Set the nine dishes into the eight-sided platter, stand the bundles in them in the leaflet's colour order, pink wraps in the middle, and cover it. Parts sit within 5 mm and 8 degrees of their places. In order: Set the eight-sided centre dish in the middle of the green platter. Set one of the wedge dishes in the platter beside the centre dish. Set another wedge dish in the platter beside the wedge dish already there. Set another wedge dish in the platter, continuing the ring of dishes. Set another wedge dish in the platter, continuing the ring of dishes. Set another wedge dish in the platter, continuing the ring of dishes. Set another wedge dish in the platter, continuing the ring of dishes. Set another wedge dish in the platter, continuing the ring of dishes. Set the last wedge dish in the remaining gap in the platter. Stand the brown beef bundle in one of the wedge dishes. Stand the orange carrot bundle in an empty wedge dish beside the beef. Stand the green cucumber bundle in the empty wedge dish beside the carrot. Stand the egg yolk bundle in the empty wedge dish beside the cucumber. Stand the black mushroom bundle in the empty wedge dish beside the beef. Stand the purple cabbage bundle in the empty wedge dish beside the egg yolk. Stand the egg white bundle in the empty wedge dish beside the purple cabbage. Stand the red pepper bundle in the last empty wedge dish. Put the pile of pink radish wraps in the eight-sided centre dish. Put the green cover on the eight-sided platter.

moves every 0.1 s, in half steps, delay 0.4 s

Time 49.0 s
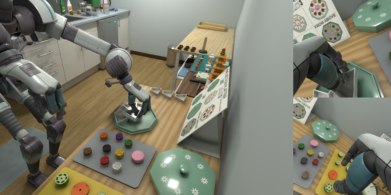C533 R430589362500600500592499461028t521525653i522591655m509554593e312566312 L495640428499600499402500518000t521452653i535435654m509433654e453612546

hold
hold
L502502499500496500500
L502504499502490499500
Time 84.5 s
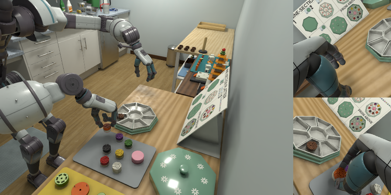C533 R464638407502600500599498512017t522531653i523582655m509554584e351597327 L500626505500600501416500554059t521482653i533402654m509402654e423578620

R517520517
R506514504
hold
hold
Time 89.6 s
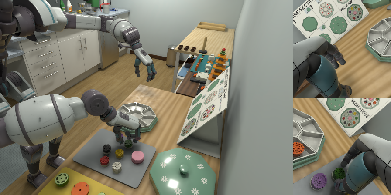C533 R488649392501600500599499512020t522529653i523586655m509554593e360598332 L501627505500600500416500554059t521482653i533402654m509402654e423578620

Rt501507499i501493499
Rm500500496
Rm500500496
R500498500m500500496
R500480500
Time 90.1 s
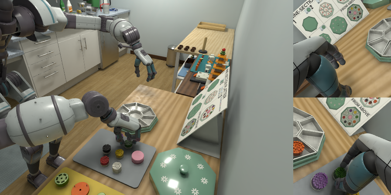C533 R488650392502600500599498512017t521531653i523583655m509554590e360599332 L501627505500600500416500554059t521482653i533402654m509402654e423578620

R502456506500498500500t500506499m500501497
R508442527500494500500
R515442552500488500500
R527462584500480500500
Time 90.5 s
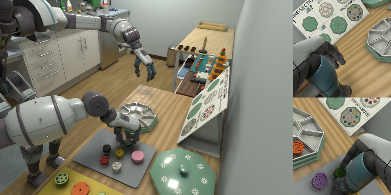C533 R488649392502600500599498512016t521531654i523583655m509554586e360599332 L501627505500600500416500554059t521482653i533402654m509402654e423578620

R536484606500474500500
R535502611501474502500
R530506598500476500500
R518514566500484500500
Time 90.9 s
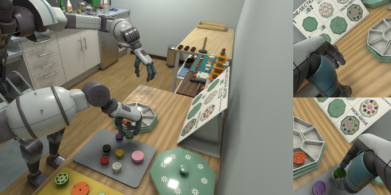C533 R489639397502600500599498517017t521531654i523583655m509555583e364595333 L501626505500600501416500554059t521482653i533402654m509402654e423578620

R509520535502492499500
R503516514502496499500
hold
hold
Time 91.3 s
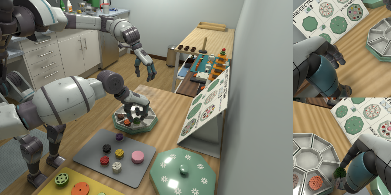C533 R496638419501600500594499535017t521531654i523583655m509555583e378595343 L501627505500600501416500554059t521482653i533402654m509402654e423578620

R500500500
R500502500
R502512499500502500500
R502524499
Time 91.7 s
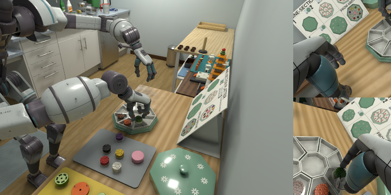C533 R498641424501600501592499538017t521531654i523583655m509555583e381596346 L501627505500600500416500554059t521482653i533402654m509402654e423578620

R502528499
R500526500
R500516500
hold
Rt502506499
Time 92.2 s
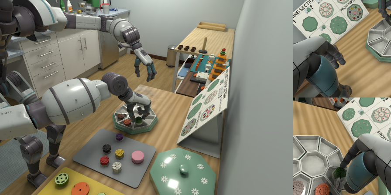C533 R498643424501600501593499538017t521531654i523583655m509555583e381598346 L501627505500600500416500554059t521482653i533402654m509402654e423578620

hold
Rt501504499i500496499
R500502500t500502500i500499500
Rt499500500i500501500
